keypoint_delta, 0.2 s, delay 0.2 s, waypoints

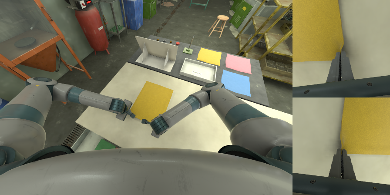R 92 711 196, 12 96 25, 40 -28 87, 3. L -126 713 299, 11 96 25, -40 27 -87, 3. Base. Head 0 58. Camera 1561, 0 85 53, 100 0 0

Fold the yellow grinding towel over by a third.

R502488503502498502498501494 L502487503501499504498501497 B500500499
